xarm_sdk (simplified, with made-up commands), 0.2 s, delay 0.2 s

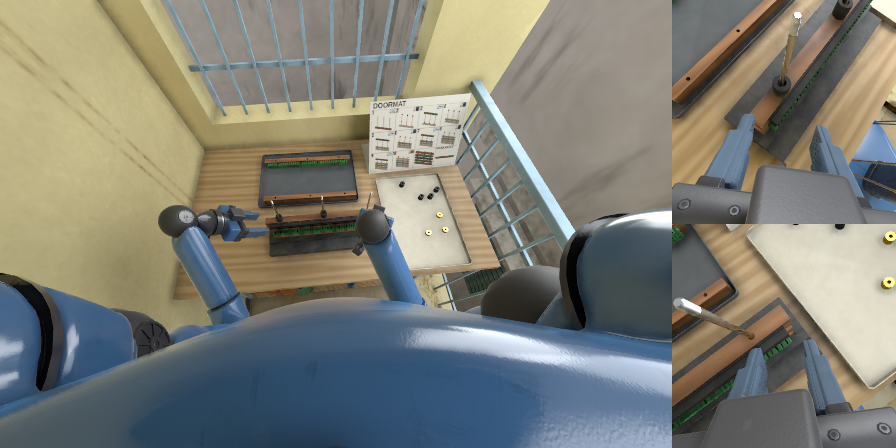R 413 -167 209, 50 -25 -83, -46 -89 0, 38. L 425 205 217, 29 -56 -77, -89 -46 0, 55. Base. Camera 92 -6 849, 44 -4 -90, -10 -100 0
right.set_servo_cartesian([413.0, -166.7, 208.9, -179.8, -34.3, -27.2])
right.set_gripper_position(340)
left.set_servo_cartesian([425.1, 204.8, 217.5, -179.9, -39.4, -62.5])
left.set_gripper_position(499)
base.move(0.0, 0.0, 0.0)

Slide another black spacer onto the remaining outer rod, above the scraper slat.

right.set_servo_cartesian([450.5, -262.8, 191.1, -179.8, -37.6, -36.4])
left.set_servo_cartesian([425.6, 204.5, 217.3, -180.0, -39.3, -62.5])
base.move(-0.1, 0.2, 0.0)
